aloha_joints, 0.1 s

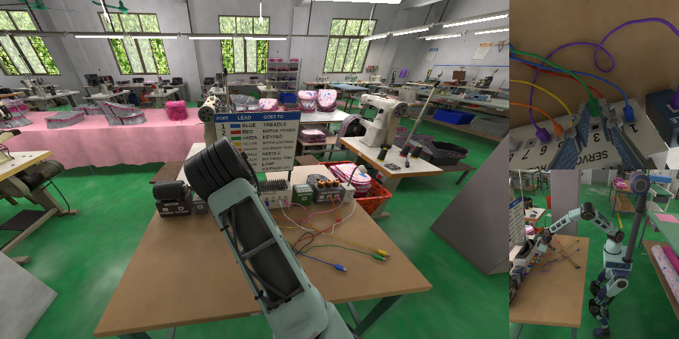R joints -39 48 -38 97 48 30 -25, 637 106 89, 34 0 -94, -1 100 0, 17. Torso joints 365. Base. Head -6 32. Camera 9 126 723, 84 -9 -53, -10 -99 0
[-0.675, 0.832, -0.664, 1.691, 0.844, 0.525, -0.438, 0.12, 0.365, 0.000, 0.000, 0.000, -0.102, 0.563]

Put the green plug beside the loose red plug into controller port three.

[-0.649, 0.862, -0.673, 1.642, 0.856, 0.553, -0.450, 0.00, 0.364, 0.000, 0.000, 0.000, -0.101, 0.561]
